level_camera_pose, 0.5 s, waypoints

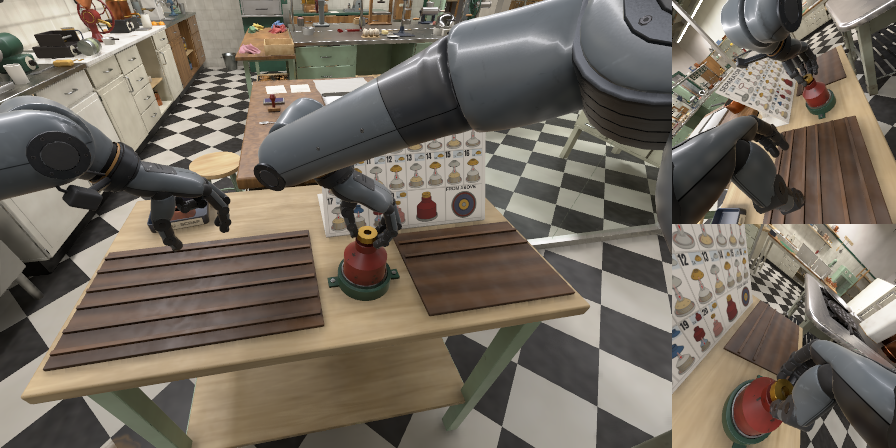R 56 362 415, -2 100 -1, 100 1 -4, 28, tips 17 26 123, 26 69 124, 6 72 124, -14 65 121. L -225 323 369, 1 100 1, -75 2 -66, 58, tips 17 -9 124, 27 -84 125, 6 -84 125, -13 -40 66. Base. Head 3 40. Camera 494, 0 64 77, 100 0 0
R514590354498600499600501496028t500500500i500500500m500500500r500500500 L444581342501600501425502434058t500500500i500500500m500500500r500500500 B500500500 E500500

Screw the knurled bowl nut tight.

R514590354499600499587500451013t506535485i498478493m500486496 Li500499500 E499500
